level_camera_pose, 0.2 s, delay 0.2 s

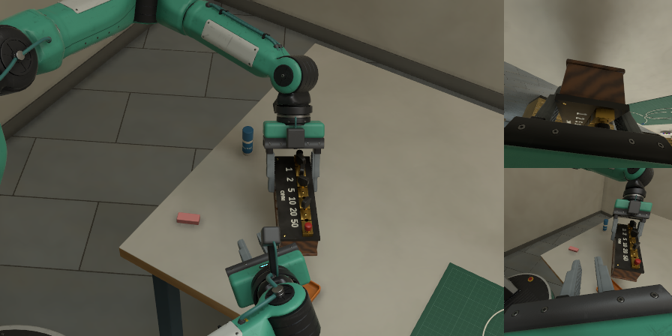R 23 916 718, -22 39 89, 93 -19 31, 22. L 101 1021 944, 1 81 -58, 100 1 4, 70. Camera 1942, 2 72 70, 100 -2 0
R506729430478539589593481531022 L525755486501581442600501504070

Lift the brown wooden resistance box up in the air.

R507732436482528594596486522022 L522753482484580442597501474060
